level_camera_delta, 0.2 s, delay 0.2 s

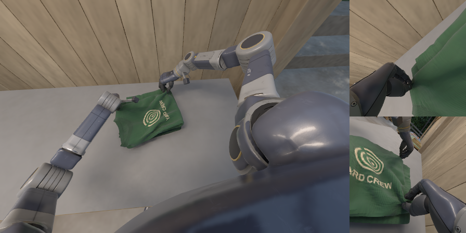R -56 587 544, -14 99 0, -99 -14 -2, 0, tips 16 38 125, 22 53 126, 6 52 126, -12 47 122, -28 49 109. L -318 598 423, -22 98 0, 32 7 -94, 0, tips 14 -45 124, 19 -58 126, 5 -48 125, -12 -47 121, -28 -49 109. Base. Head -28 58. Camera 689, 0 85 53, 100 0 0

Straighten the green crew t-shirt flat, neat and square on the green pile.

R501501504t504539479i497476489m499488494r500501500l500501500 L495495511500500500500t507465480i501523490m500510494r500500500l500500500 B500500500 E500500
